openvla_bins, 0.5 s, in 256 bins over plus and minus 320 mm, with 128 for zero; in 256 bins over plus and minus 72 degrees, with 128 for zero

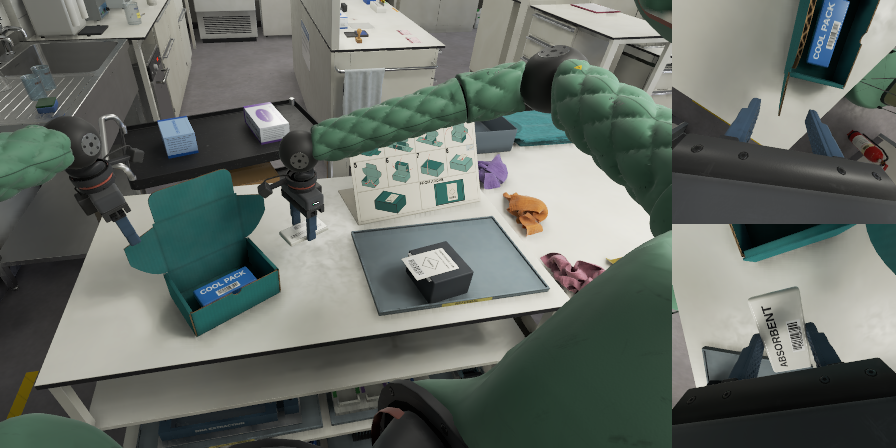R -78 10 1003, -1 78 62, -59 -51 63, 55. L -421 12 844, 10 71 69, 62 50 -60, 60. Base. Camera 774, 2 -78 -62

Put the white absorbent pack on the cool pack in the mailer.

81 145 112 128 126 127 120 128 128 128 128 128 128 138 128 128 128
